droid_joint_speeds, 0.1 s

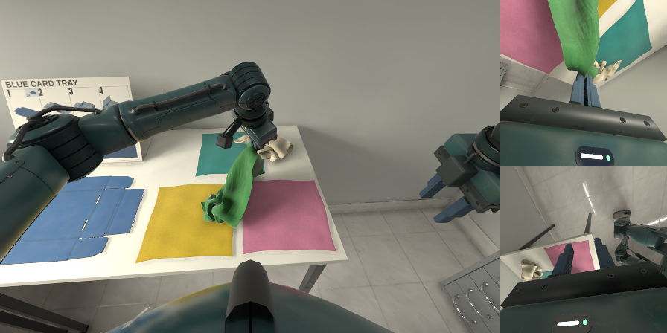R joints 65 83 -54 131 91 -97 -43, 338 -331 1030, 10 -1 -100, -100 0 -10, 40. L joints 80 12 -78 84 59 -85 14, 556 -15 996, 41 -9 -91, 76 58 28, 4. Torso joints 419. Base. Head 0 45. Camera 111 0 1350, 71 0 -70, 0 -100 0

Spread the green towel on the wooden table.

[0.00, 0.00, 0.00, 0.00, 0.00, 0.00, 0.00, 0.64, 0.23, 0.14, 0.04, 0.30, 0.08, -0.15, -0.45, 1.00, 0.000, 0.000, 0.000, 0.00, 0.00, 0.00]
